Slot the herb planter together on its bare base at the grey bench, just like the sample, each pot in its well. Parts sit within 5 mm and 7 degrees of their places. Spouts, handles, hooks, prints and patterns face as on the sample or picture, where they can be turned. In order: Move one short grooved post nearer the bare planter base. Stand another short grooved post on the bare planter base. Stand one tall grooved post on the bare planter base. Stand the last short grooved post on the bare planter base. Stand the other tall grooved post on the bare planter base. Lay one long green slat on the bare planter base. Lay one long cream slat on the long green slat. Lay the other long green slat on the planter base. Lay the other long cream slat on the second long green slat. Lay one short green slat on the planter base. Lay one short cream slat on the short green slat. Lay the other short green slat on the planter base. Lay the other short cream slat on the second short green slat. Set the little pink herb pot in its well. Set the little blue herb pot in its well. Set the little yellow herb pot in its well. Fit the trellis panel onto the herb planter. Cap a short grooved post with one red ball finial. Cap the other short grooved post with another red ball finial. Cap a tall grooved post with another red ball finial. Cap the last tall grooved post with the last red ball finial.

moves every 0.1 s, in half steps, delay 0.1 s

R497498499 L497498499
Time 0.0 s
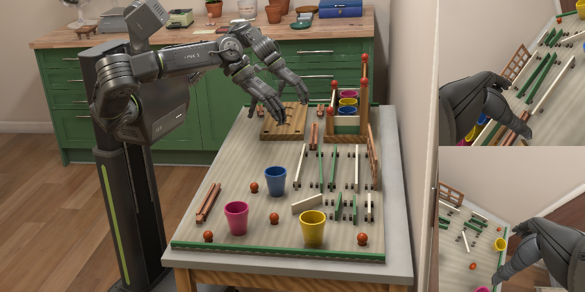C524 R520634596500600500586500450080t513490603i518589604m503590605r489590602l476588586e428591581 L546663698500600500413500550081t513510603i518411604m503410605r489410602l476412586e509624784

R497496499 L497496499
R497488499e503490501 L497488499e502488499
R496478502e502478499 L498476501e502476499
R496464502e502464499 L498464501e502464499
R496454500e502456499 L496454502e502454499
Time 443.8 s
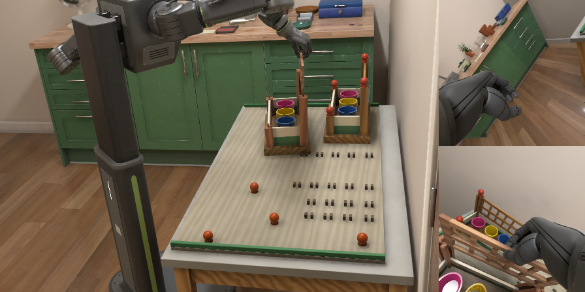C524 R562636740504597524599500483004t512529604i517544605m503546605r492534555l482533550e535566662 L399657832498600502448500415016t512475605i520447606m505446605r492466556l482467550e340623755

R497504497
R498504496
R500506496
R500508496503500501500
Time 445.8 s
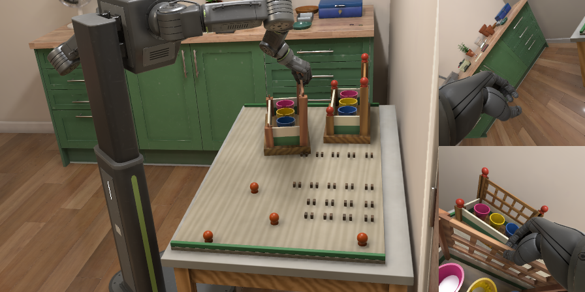C524 R561663740505597525599499483004t512529604i517544605m503546605r492534555l482533550e536581669 L399657832498600502448500415016t512475605i520447606m505446605r492466556l482467550e339624755

R498508496
hold
Rt500503500i501499499m501500501
Rt500504501
Rt501506500i502497498m501499501
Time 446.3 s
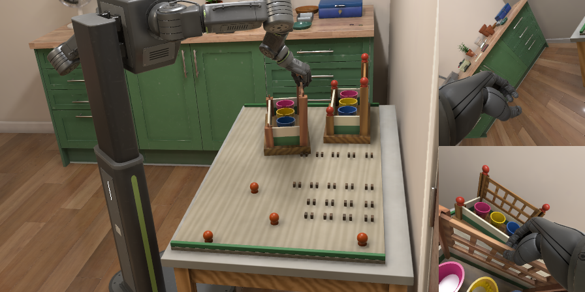C524 R561664740505597525599499483005t512528605i517545605m503547605r492534555l482533550e536581669 L399657832498600502448500415016t512475605i520447606m505446605r492466556l482467550e339623755

R499500498t501509499i501495498m500497500
R497500499501500497500t502511498i500494498m500496500
R496500500t502512496i498492498m499495498
R493500499
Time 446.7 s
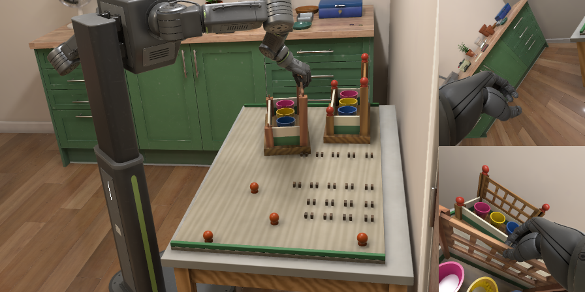C524 R561664740506597525598499483004t512530606i519545605m503547607r492534555l482533550e536582669 L399657832498600502448500415016t512475605i520447606m505446605r492466556l482467550e339624755

R493500499499500498500
R493500499
R495500498499500498500
hold
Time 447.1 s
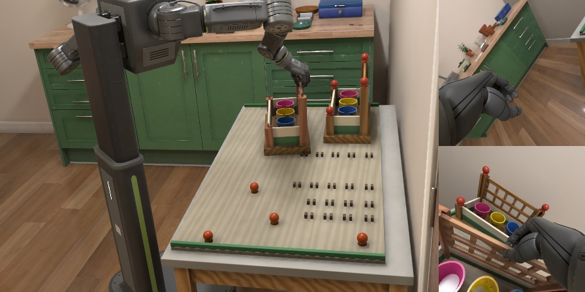C524 R560664740507597525598498483004t512529605i518545605m502546607r492534555l482533550e536582669 L399657832498600502448500415016t512475605i520447606m505446605r492466556l482467550e339624755

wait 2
Rt500501499i500499499m500500499
Rt500499500i500499500m500499500
Ri500501500m500501500
Rt500499500i500501500m500501500
Rt500498500i500502500m500502500
Rt500497500i499503500m499503500
